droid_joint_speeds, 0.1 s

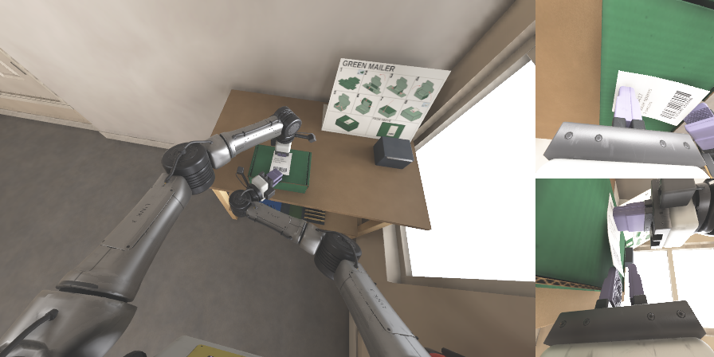R joints 43 -6 -80 73 -41 -110 0, 539 43 97, 82 -57 -12, 14 -1 99, 14. L joints 73 6 -84 50 74 -82 -44, 651 39 88, 0 0 -100, -100 -2 0, 0. Torso joints 382. Base. Head 12 63. Camera 222 13 691, 45 9 -89, 20 -98 0

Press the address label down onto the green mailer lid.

[-0.41, 0.02, 0.22, 0.32, -0.55, -0.03, -0.29, 0.85, 0.00, -0.01, 0.00, -0.01, 0.00, 0.00, -0.01, 1.00, -0.002, 0.000, 0.000, 0.00, 0.00, 0.00]
